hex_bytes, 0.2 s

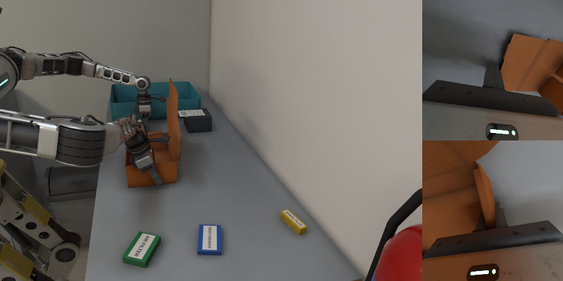R -157 542 829, 36 93 10, 23 2 -97, 13. L -272 549 1227, 4 98 -18, 23 -18 -96, 0. Base. Camera 562, 1 43 90, 100 -3 0

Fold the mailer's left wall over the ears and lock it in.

800800800800800800E2780285B7D37AD804800FF1800800800
